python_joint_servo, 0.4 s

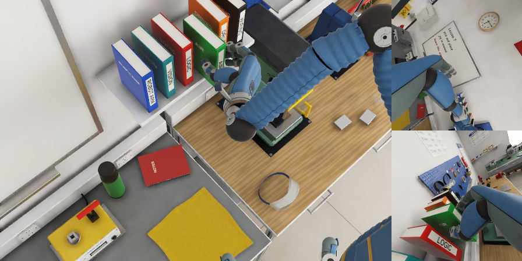R joints 152 30 9 116 77 93 33, 608 -670 761, 62 -66 -43, -73 -68 0, 51, tips 27 36 198, 37 113 200, 7 114 200, -22 114 194. L joints 154 57 76 134 73 36 -14, 477 10 1104, 19 -98 -3, -97 -19 18, 154, tips 26 17 196, 37 -167 199, 7 -168 200, -22 -169 194. Torso joints 606. Camera 611 183 1942, 3 -45 -89, -100 -7 -1
right.servo_j([2.646, 0.521, 0.158, 2.020, 1.336, 1.621, 0.583])
right.gripper.move(0.051)
right.move_thumb(0.027, 0.036, 0.198)
right.move_index(0.037, 0.113, 0.200)
right.move_middle(0.007, 0.114, 0.200)
right.move_ring(-0.022, 0.114, 0.194)
left.servo_j([2.683, 0.987, 1.323, 2.331, 1.278, 0.622, -0.242])
left.gripper.move(0.154)
left.move_thumb(0.026, 0.017, 0.196)
left.move_index(0.037, -0.167, 0.199)
left.move_middle(0.007, -0.168, 0.200)
left.move_ring(-0.022, -0.169, 0.194)
torso.move(0.606)

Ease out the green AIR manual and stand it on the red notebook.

right.servo_j([2.618, 0.536, 0.137, 1.934, 1.300, 1.580, 0.528])
right.move_middle(0.007, 0.113, 0.200)
left.servo_j([2.684, 0.988, 1.324, 2.333, 1.279, 0.622, -0.243])
